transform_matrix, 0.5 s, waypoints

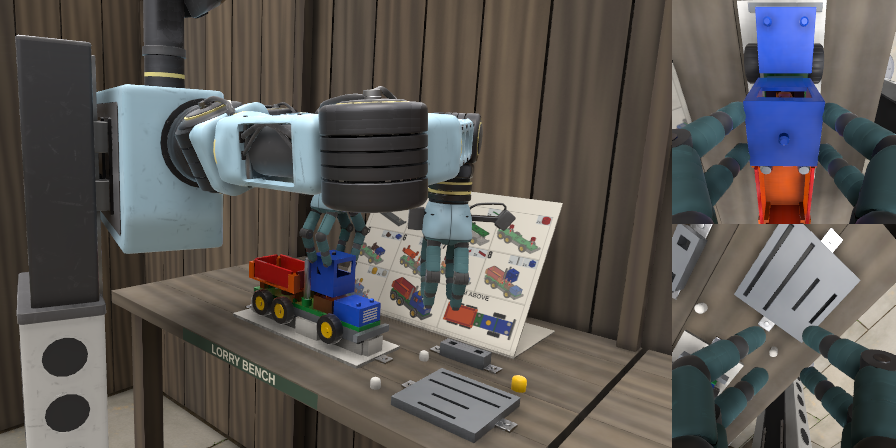R 362 -330 160, -1 0 -100, -55 -84 0, 26, tips 19 -21 131, 19 21 131, -19 21 131, -19 -21 131. L 330 -74 162, 1 0 -100, -96 -27 -1, 51, tips 18 33 131, 19 -34 131, -19 -34 131, -19 34 131. Base. Camera -141 -899 389, 49 85 -18, 87 -49 4
right matrix: 0.835 -0.549 -0.006 0.362 -0.549 -0.835 0.001 -0.330 -0.006 0.002 -1.000 0.160; gripper: 0.026; thumb: 0.019 -0.021 0.131; index: 0.019 0.021 0.131; middle: -0.019 0.021 0.131; ring: -0.019 -0.021 0.131
left matrix: 0.271 -0.963 0.006 0.330 -0.963 -0.271 0.002 -0.074 0.000 -0.007 -1.000 0.162; gripper: 0.051; thumb: 0.018 0.033 0.131; index: 0.019 -0.034 0.131; middle: -0.019 -0.034 0.131; ring: -0.019 0.034 0.131
base: 0.000 0.000 0.000

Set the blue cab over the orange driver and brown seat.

right matrix: 0.835 -0.549 -0.006 0.362 -0.550 -0.835 0.001 -0.330 -0.005 0.002 -1.000 0.160; thumb: 0.019 -0.022 0.131; index: 0.019 0.022 0.131
left matrix: 0.271 -0.963 0.012 0.330 -0.963 -0.271 0.000 -0.074 0.003 -0.012 -1.000 0.148; gripper: 0.035; thumb: 0.018 0.024 0.129; index: 0.019 -0.020 0.129; middle: -0.019 -0.019 0.129; ring: -0.019 0.020 0.129
